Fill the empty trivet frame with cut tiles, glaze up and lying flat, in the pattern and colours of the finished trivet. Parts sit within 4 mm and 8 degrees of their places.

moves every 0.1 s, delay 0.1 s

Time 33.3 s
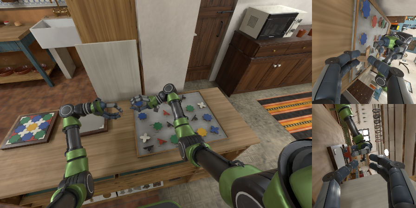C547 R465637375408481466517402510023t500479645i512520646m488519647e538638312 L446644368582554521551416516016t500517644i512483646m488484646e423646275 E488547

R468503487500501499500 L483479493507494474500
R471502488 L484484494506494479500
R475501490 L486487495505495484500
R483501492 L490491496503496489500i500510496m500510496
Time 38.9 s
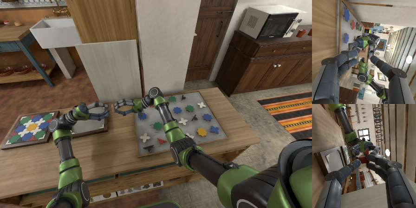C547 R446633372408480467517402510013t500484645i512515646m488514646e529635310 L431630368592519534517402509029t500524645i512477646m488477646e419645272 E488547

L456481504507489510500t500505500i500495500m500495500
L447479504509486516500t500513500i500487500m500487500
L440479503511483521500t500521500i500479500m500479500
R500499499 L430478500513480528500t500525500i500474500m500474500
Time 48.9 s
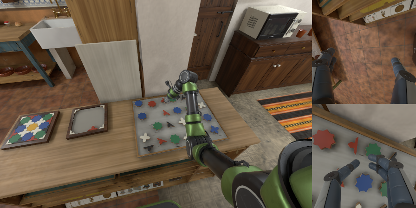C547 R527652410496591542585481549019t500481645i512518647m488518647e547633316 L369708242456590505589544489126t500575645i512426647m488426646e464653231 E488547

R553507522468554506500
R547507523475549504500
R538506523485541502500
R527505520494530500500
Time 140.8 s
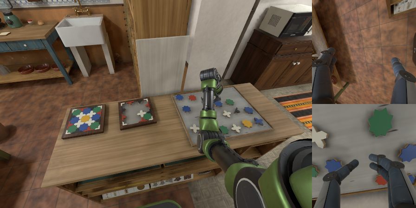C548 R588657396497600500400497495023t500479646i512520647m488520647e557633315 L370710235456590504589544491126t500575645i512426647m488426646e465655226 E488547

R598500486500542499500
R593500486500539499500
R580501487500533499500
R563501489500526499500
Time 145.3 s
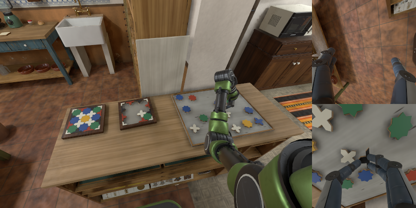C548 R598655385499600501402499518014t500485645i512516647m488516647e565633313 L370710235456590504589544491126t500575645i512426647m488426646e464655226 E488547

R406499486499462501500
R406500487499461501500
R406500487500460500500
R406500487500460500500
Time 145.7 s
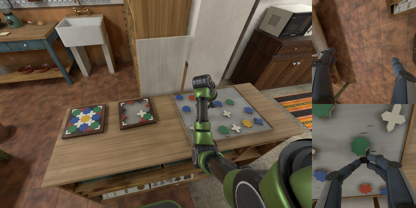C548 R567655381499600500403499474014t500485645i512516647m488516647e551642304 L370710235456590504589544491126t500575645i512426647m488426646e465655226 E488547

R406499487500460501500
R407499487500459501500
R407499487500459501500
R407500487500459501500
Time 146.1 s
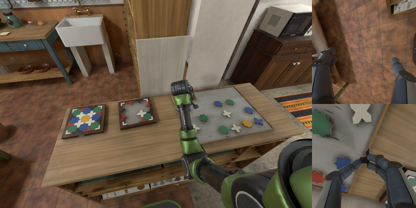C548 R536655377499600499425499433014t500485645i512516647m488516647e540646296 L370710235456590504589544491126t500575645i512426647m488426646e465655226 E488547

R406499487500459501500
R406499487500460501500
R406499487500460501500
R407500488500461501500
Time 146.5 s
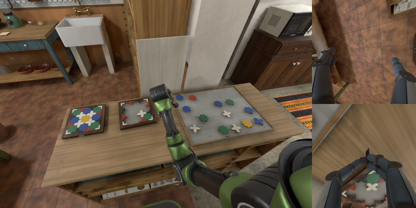C548 R505655373500600499464499407014t500485645i512516647m488516647e531647293 L370710236456590504589544491126t500575645i512426647m488426646e465655226 E488547

R409501488500462501500
R413502488500465501500
R425503490500470501500
R440504492500477501500
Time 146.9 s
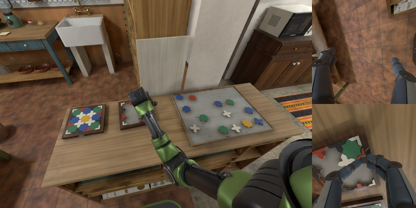C548 R475656369501600499506498400014t500485645i512516647m488516647e520644292 L370710236456590504589544491126t500575645i512426647m488426646e465655226 E488547

R461504495500485501500
R478503497500491502500
hold
R497500499
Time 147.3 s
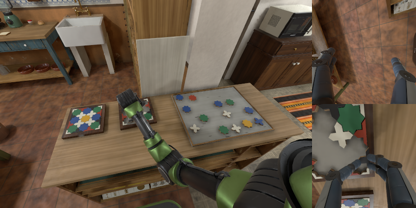C548 R462657368501600499524498403014t500485645i512516647m488516647e515641293 L370710236456590504589544491126t500575645i512426647m488426646e465655226 E488547

hold
hold
R501499500
hold
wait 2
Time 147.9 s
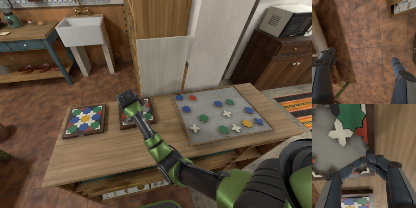C548 R461657368500600499524499403014t500485645i512516647m488516647e515641293 L370710236456590504589544491126t500575645i512426647m488426646e465655226 E488547

hold
R503500499
hold
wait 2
R501499500
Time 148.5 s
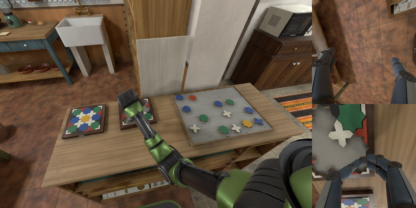C548 R462657368500600499524499403014t500485645i512516647m488516647e515641293 L370710235456590504589544491126t500575645i512426647m488426646e465655226 E488547

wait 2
R500503500500501499500
R500508501500502499500
R499511501
R500511500
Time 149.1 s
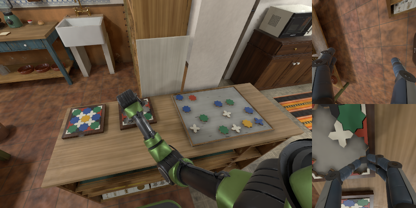C548 R461658368501600498523498403014t500485645i512516647m488516647e515641293 L370710235456590504589544491126t500575645i512426647m488426646e465655226 E488547

R500509499
R501507499
hold
R501503499
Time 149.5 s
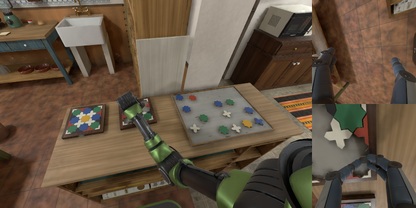C548 R461662368501600498523498403014t500485645i512516647m488516647e515642292 L370710235456590504589544491126t500575645i512426647m488426646e465655226 E488547

hold
hold
hold
Rt500507498
Rt500504498i500496498m500496498
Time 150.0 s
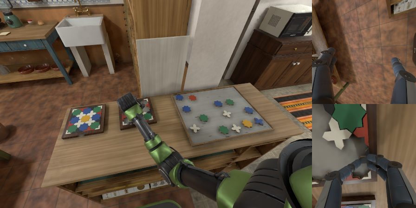C548 R461663368501600498522498403014t500485645i512516647m488516647e515642291 L370710235456590504589544491126t500575645i512426647m488426646e465655226 E488547

Rt500499500i500500499m500500499
Rt500496501i500503500m500503500
Rt500496500
Rt500496500
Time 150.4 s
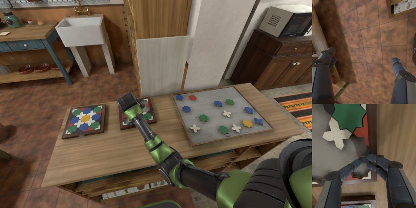C548 R461663368501600498522498403017t500483645i512517646m488517646e515642291 L370710236456590504589544491126t500575645i512426647m488426646e465655226 E488547

Rt500498500
R501497500
R501494500t500496500i500505500m500505500
R504491499500501500500t500495500i500506500m500506500
R508489498500502500500
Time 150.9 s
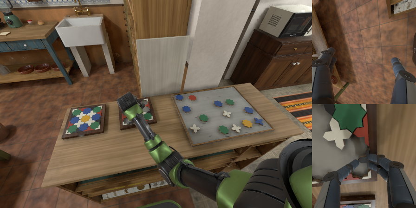C548 R461662368501600498522498403023t500479645i512519647m488519647e515642292 L370710236456590504589544491126t500575645i512426647m488426646e465655226 E488547

R521487497500505500500
R536487495500509500500
R556489492500515500500
R572492490500520500500
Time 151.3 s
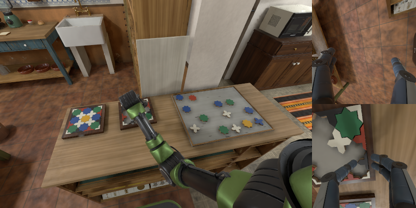C548 R467658368501600499518498402032t500475645i512524647m488524647e517643291 L370710235456590504589544491126t500575645i512426647m488426646e465655226 E488547

R585495489500524500500
R592497488500527500500
R595498487500530499500
R596499486500531499500
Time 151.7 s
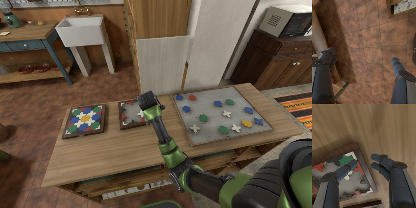C548 R492656365500600499493499400032t500475645i512524647m488524647e528649286 L370710236456590504589544491126t500575645i512426647m488426646e465655227 E488547

R596499486499533499500
R596500487499533499500
R593501487499534499500
R589502487500533499500
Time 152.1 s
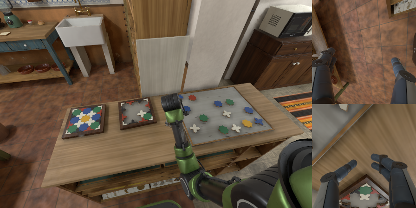C548 R524656360499600499457498410032t500475645i512524647m488524647e539653281 L370710236456590504589544491126t500575645i512426647m488426646e465655227 E488547

R576503489500529499500
R561503491500523499500
R541503494500516499500
R525502496500510499500
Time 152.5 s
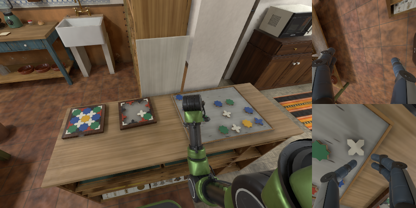C548 R550657357498600499430498429032t500475645i512524647m488524647e546654278 L370710236456590504589544491126t500575645i512426647m488426646e464655227 E488547

hold
hold
hold
hold
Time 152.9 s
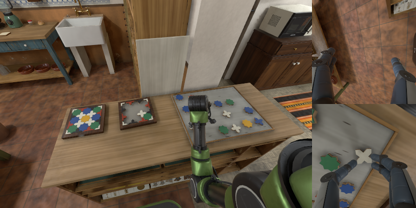C548 R556658356499600499424498435032t500475645i512524647m488524647e547654277 L370710236456590504589544491126t500575645i512426647m488426646e465655227 E488547

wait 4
R499499499
hold
hold
hold
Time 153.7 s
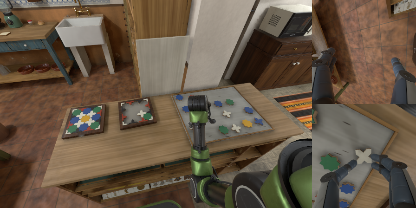C548 R556658356499600499424499435032t500475645i512524647m488524647e547654277 L370710236456590504589544491126t500575645i512426647m488426646e465655227 E488547

R499508498
R498516498
R498519497
R499515498
hold
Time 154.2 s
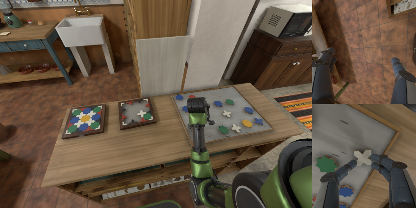C548 R555662356499600499424499435032t500475645i512524647m488524647e547655275 L370710236456590504589544491126t500575645i512426647m488426646e465655226 E488547

R500504500t500504500i500496500m500496500
Rt500505500i500495500m500495500
Ri500495500m500495500
Rt500503499i500497499m500497499
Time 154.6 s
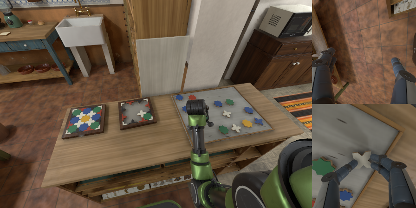C548 R555664356499600499424499435027t500477645i512522647m488522647e547655273 L370710236456590504589544491126t500575645i512426647m488426646e465655227 E488547

R501499499t500507498i500494498m500494498
R501492499t500507498i500494498m500493498
R500484499t500507498i500494499
R497479500t500508498m500494499
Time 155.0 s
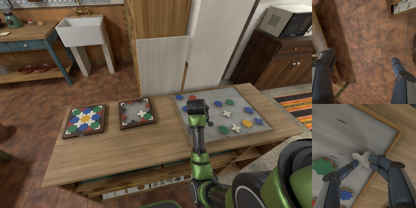C548 R555663356499600499424499435023t500480645i512520646m488520646e547655274 L370710236456590504589544491126t500575645i512426647m488426646e465655227 E488547

R492479502500499501500t500509497i500493498m500493498
R480483507500496501500m500492498
R465487513500494500500t500510496i500492497m500491497
R447492520500491500500i500491497
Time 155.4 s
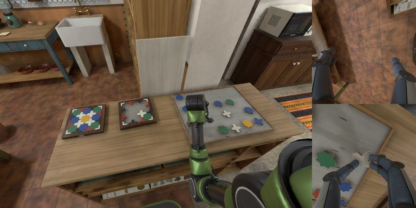C548 R551656357498600499425498434022t500480645i512520647m488520647e546654278 L370710236456590504589544491126t500575645i512426647m488426646e465655227 E488547

R432496525500489500500i500492497
R423498529500488500500m500492497
R417499531500489500500t500510497
R415499531500490501500
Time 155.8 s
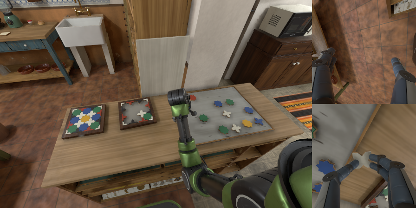C548 R529655366500600498434499425022t500480645i512520647m488520647e539651286 L370710236456590504589544491126t500575645i512426647m488426646e465655226 E488547

R414499531500491501500
R415499532501492501500
R415499532501493501500
R415499532501494501500
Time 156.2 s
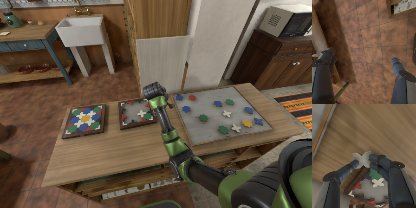C548 R501655377500600498442498419022t500480645i512520646m488520646e527644296 L370710235456590504589544491126t500575645i512426647m488426646e465655226 E488547

R415499532501495501500
R417500531501496501500
R421502530501496501500
R432503525
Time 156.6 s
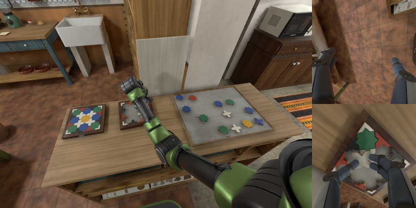C548 R473656387500600498447498416022t500480645i512520646m488520646e512631306 L370710235456590504589544491126t500575645i512426647m488426646e465655226 E488547

R446504520
R465504513
R481502507
R493501503
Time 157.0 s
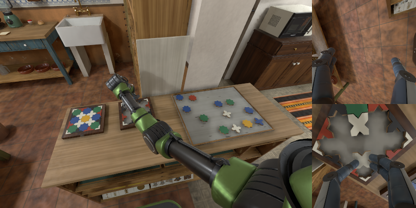C548 R456657394500600498448498415022t500480645i512520646m488520646e501616313 L370710235456590504589544491126t500575645i512426647m488426646e465655226 E488547

hold
hold
hold
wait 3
R502499500
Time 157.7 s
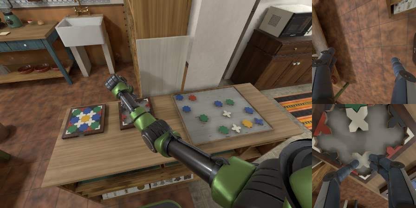C548 R454658394499600499448498415022t500480645i512520646m488520646e499614313 L370710235456590504589544491126t500575645i512426647m488426646e465655226 E488547

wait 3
R501503499
R500507499
R500510499
R501510499
